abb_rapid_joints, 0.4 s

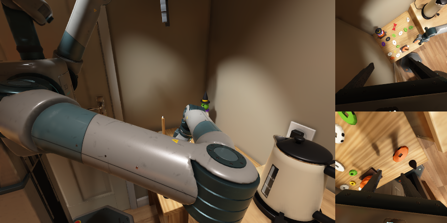R joints 75 45 -88 113 -87 76 117, 491 -156 106, -20 26 -95, -78 -62 0, 68. L joints 152 -16 147 48 33 109 140, 612 179 713, 6 -3 -100, -48 -88 0, 128. Torso joints 712. Base. Camera 253 -659 577, 36 85 -38, 92 -40 -3
T_ROB_R: MoveAbsJ [75.1,45.3,-88.5,113.3,-86.7,76.4,117.3], vmax, fine, tool0;
T_ROB_R: g_MoveTo 68.0;
T_ROB_L: MoveAbsJ [151.7,-16.0,146.8,47.7,32.8,108.7,139.7], vmax, fine, tool0;
T_ROB_L: g_MoveTo 128.0;
Set_torso [711.9];
Set_base [0.0,0.0,0.0];

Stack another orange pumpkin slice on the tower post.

T_ROB_R: MoveAbsJ [64.3,57.5,-86.8,112.0,-86.7,57.9,128.1], vmax, fine, tool0;
T_ROB_L: MoveAbsJ [151.7,-16.0,146.8,48.0,32.8,108.4,139.5], vmax, fine, tool0;
Set_torso [713.2];
Set_base [-0.2,0.0,0.0];
